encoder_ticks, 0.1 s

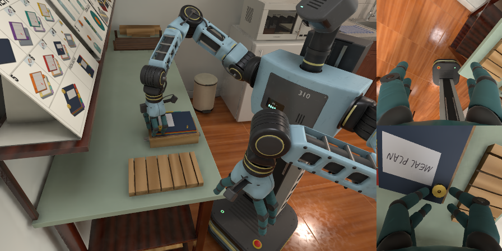R joints -29 124 18 111 -66 67 132, 433 -338 887, 0 0 -100, 20 98 0, 36, tips 18 -26 131, 19 26 131, -19 24 131, -19 -24 131. L joints 99 30 -82 87 -83 103 -32, 500 114 982, 0 0 -100, 0 -100 0, 112, tips 19 66 131, 19 -66 131, -19 -66 131, -19 66 131. Torso joints 602. Base. Camera 816 231 1449, -55 -56 -62, -74 67 6
1718,3458,2256,3313,1295,2805,3545,36,18,-26,131,19,26,131,-19,24,131,-19,-24,131,3170,2393,1119,3038,1102,3220,1684,112,19,66,131,19,-66,131,-19,-66,131,-19,66,131,602,0,0,2048

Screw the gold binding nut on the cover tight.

1694,3444,2301,3320,1279,2829,3226,35,18,-26,131,19,26,131,-19,25,131,-19,-25,131,3170,2393,1119,3038,1102,3220,1684,112,19,66,131,19,-66,131,-19,-66,131,-19,66,131,602,0,0,2048
